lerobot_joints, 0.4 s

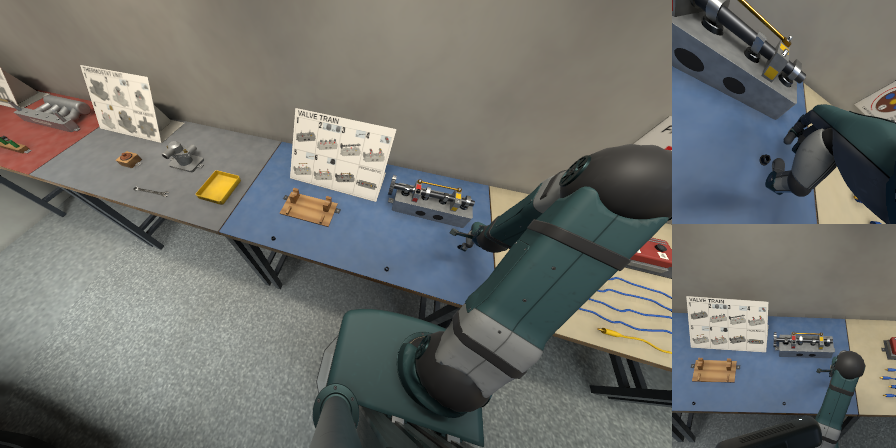R joints 22 35 127 -20 0, 513 -169 48, 0 0 -100, 93 -38 0, 16, tips 17 25 107, 17 69 109, 6 44 75. Torso joints 702. Base. Camera 7 191 780, 52 14 -84, 26 -97 0
{"j1.pos": 22.3, "j2.pos": 35.1, "j3.pos": 127.2, "j4.pos": -19.5, "j5.pos": 0.0, "grip.pos": 17, "thumb_x.pos": 16.9, "thumb_y.pos": 25.3, "thumb_z.pos": 107.4, "index_x.pos": 16.8, "index_y.pos": 68.9, "index_z.pos": 109.4, "middle_x.pos": 5.9, "middle_y.pos": 43.9, "middle_z.pos": 74.6, "t1.pos": 702.1, "forward.pos": 0.0, "left.pos": 0.0, "turn_left.pos": 0.0}

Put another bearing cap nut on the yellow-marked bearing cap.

{"j1.pos": 22.3, "j2.pos": 35.1, "j3.pos": 127.2, "j4.pos": -19.6, "j5.pos": 0.0, "grip.pos": 70, "thumb_x.pos": 17.3, "thumb_y.pos": -10.8, "thumb_z.pos": 123.7, "index_x.pos": 14.6, "index_y.pos": 101.6, "index_z.pos": 125.1, "middle_x.pos": 5.9, "middle_y.pos": 43.4, "middle_z.pos": 74.9, "t1.pos": 702.1, "forward.pos": -0.1, "left.pos": 0.0, "turn_left.pos": 0.0}
